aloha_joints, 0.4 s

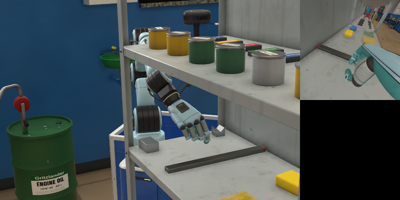R joints -28 -39 71 74 42 44 -34, 665 375 50, -21 30 -93, 70 71 7, 9, tips 21 37 136, 20 78 140, 7 51 97, -12 48 78, -26 46 71. Camera 2087 747 625, -89 -35 -28, -36 93 -3
[-0.491, -0.672, 1.239, 1.299, 0.737, 0.769, -0.600, 0.08, 0.021, 0.037, 0.136, 0.020, 0.078, 0.140, 0.007, 0.051, 0.097, -0.012, 0.048, 0.078, -0.026, 0.046, 0.071]

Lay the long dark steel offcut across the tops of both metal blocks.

[-0.491, -0.672, 1.240, 1.299, 0.737, 0.769, -0.600, 0.98, 0.018, -0.011, 0.147, 0.027, 0.124, 0.149, 0.007, 0.117, 0.148, -0.012, 0.048, 0.078, -0.026, 0.047, 0.070]
